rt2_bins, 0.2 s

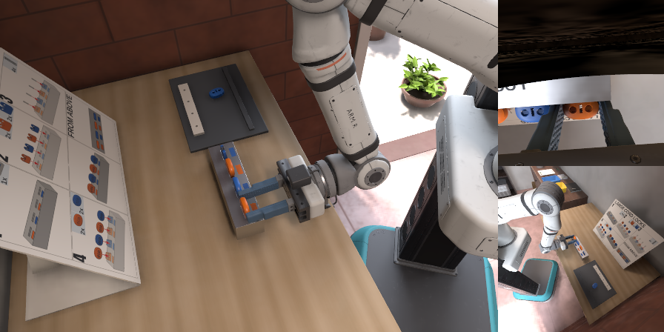R 165 -450 61, 53 -84 -9, 85 53 0, 37. Base. Camera 542 -318 664, -60 -20 -78, -26 97 -5

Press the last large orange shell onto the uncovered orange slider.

0 128 128 128 128 128 128 134 128 128 128
